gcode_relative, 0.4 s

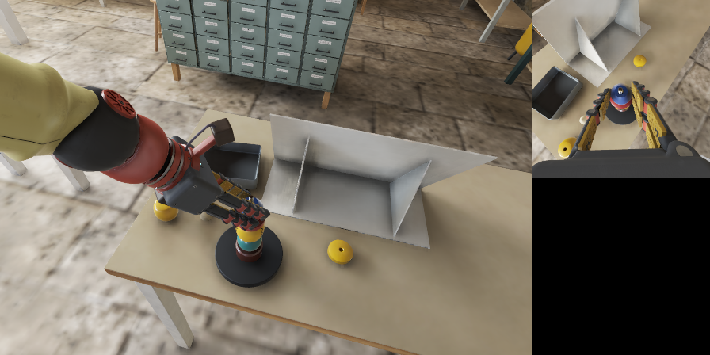R 556 -451 191, 28 -54 -79, -89 -46 0, 42. Camera 255 -461 604, 67 -4 -74, 1 -100 6

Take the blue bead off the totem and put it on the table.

G91 G1 X0.2 Y0.3 Z13.9 A0.0 B0.0 C0.0 S32.5
